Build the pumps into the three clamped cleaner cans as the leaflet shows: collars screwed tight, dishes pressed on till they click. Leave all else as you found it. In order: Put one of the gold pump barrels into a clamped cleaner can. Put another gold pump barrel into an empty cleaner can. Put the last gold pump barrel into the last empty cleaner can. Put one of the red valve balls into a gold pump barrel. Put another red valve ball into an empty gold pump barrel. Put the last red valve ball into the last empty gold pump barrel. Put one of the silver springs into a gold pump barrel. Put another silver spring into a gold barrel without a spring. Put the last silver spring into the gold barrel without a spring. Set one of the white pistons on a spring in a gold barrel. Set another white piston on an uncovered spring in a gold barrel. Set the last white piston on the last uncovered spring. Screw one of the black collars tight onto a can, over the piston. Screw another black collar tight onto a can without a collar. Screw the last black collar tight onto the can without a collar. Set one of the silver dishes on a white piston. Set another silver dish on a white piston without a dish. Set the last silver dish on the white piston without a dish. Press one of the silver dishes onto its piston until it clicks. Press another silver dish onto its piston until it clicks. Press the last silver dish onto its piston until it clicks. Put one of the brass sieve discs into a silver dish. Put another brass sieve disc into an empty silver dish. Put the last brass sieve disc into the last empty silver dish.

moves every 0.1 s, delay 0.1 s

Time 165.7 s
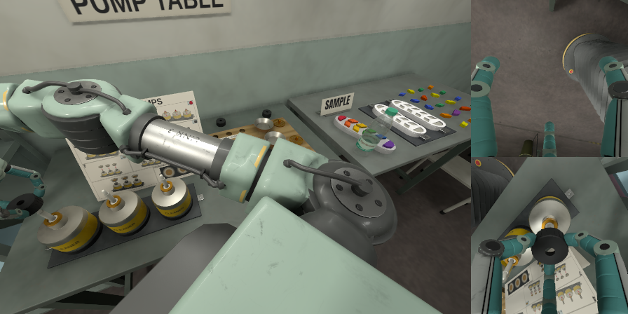C547 R377591298500600500440500580043t500472646i525516645m474515646e448538308 L387593203500600500536500593142t500582647i571459647m429459647e394547135 E450548

R504504500
R503506500
R503514500
R503522500
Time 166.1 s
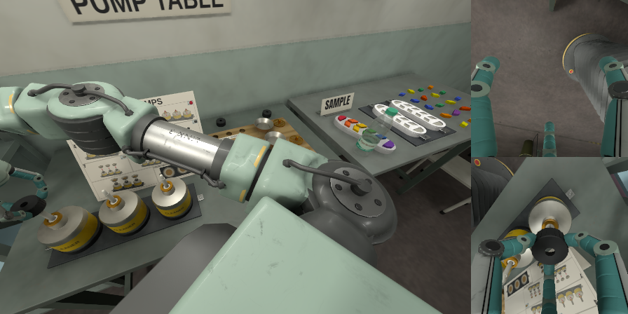C547 R378593298500600500440500580043t500472646i525516645m474514646e448539309 L387593203500600500536500593142t500582647i571459647m429459647e394547135 E450548

R503530500
R503533500i462476472m541476469
R503531500
R503526500500503500500
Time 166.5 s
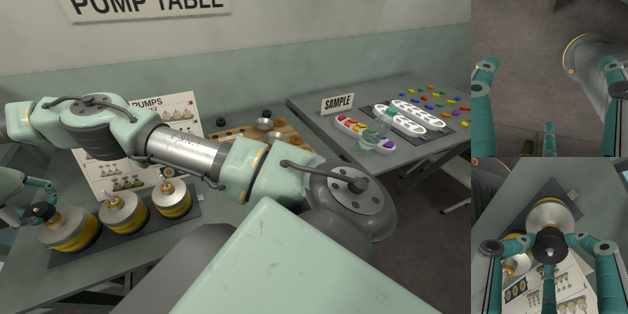C547 R378602298500600500440500580043t500472646i525516645m474514646e448545310 L387593203500600500536500593142t500582647i571459647m429459647e394547135 E450548

R503524500500521500500m540477472
R501523499499543499500
R500523499498560499500
R500522500498568499500t500533482i458479473m536475476e498522495 Le500501500
